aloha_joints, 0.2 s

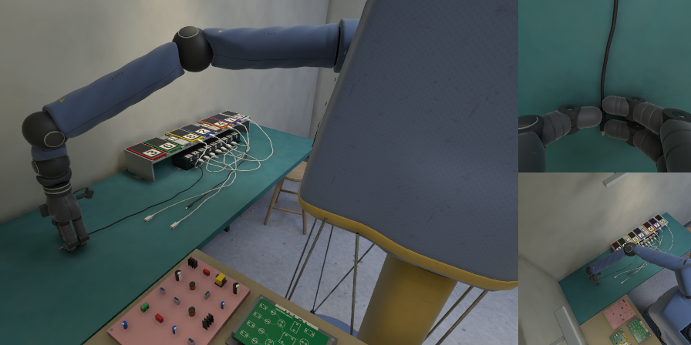R joints 88 -22 -119 56 -61 13 0, 753 392 3, 2 6 -100, -99 16 -1, 1, tips 0 -15 159, 15 7 160, -15 11 160. Torso joints 755. Base. Camera -7 686 629, 40 -77 -49, -87 -49 5
[1.535, -0.377, -2.072, 0.969, -1.072, 0.222, 0.008, 0.01, 0.000, -0.015, 0.159, 0.015, 0.007, 0.160, -0.015, 0.011, 0.160, 0.755, 0.000, 0.000, 0.000]

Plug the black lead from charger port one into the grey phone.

[1.534, -0.376, -2.073, 0.970, -1.068, 0.220, 0.007, 0.00, 0.000, -0.011, 0.157, 0.015, 0.005, 0.159, -0.015, 0.008, 0.159, 0.755, 0.000, 0.000, 0.000]
